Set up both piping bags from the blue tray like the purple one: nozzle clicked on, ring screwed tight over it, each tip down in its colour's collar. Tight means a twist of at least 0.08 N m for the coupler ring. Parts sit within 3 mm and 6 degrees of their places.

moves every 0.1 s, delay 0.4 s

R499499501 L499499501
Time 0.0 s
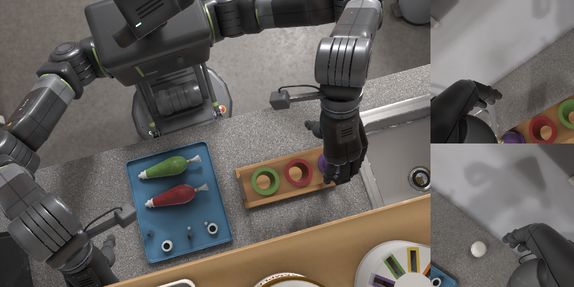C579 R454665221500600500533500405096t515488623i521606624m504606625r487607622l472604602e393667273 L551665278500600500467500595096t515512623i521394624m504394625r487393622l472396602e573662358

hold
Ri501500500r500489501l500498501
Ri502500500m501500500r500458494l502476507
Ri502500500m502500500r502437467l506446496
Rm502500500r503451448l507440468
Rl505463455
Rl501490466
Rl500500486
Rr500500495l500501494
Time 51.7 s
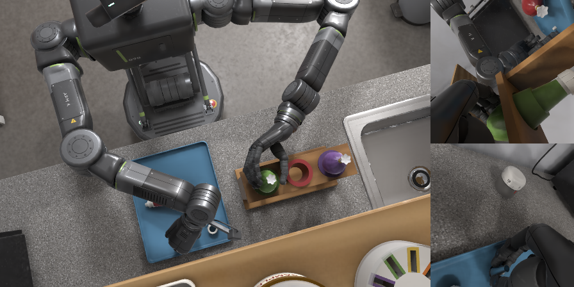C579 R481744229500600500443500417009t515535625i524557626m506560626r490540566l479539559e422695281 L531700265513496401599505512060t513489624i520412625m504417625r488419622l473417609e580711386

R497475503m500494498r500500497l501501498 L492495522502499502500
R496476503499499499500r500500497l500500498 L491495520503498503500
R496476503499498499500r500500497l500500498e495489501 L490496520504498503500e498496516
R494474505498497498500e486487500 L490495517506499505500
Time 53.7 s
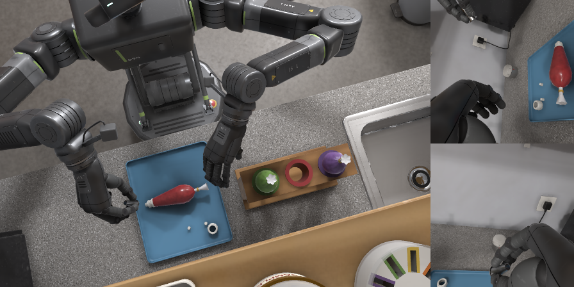C579 R453677254550585482496482402006t515537624i524557625m507560625r490542556l478542551e358675289 L503705273530588463560513579063t515492624i521414625m504414625r487414622l472412609e568685349

L463515481503463506500e442484466
L466516483496466506500e450493473
L473524488494473506500e464503479
L483531493494482505500
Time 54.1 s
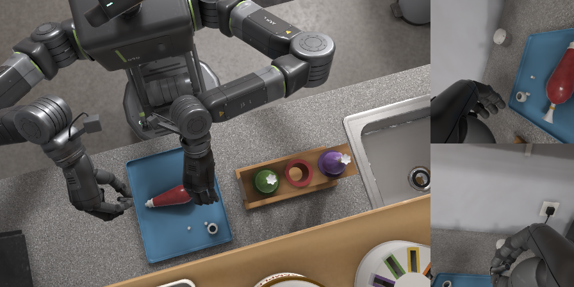C579 R452676254552584483497481402006t515537624i524557625m507560625r490542556l478542551e357675289 L490712265534594501512494599063t515492624i521414625m504414625r487414622l472412609e545674328

L493530497497491503500
L498522500499497502500
L500511501
hold
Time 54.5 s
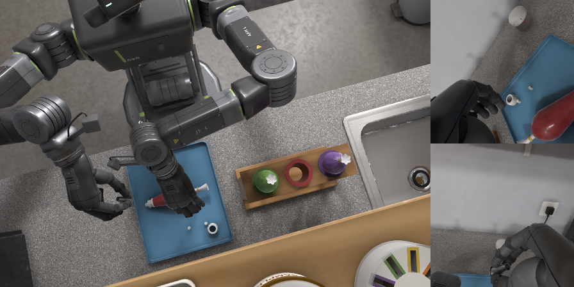C579 R452676254552584483497481402006t515537624i524557625m507560625r490542556l478542551e357675289 L478722259525596508473499596063t515492624i521414625m504414625r487414622l472412609e529674318

hold
hold
hold
Rt503510497m499493497r500501499
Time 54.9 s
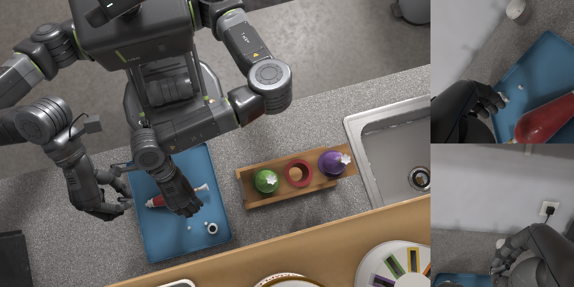C579 R452676254552584483497482402006t515537624i524557625m507560625r490542556l478542551e357675289 L477728258523597507471500596063t515492624i521414625m504414625r487414622l472412609e529677317

hold
R502499501 L503499502
L504500502
hold
L501499501
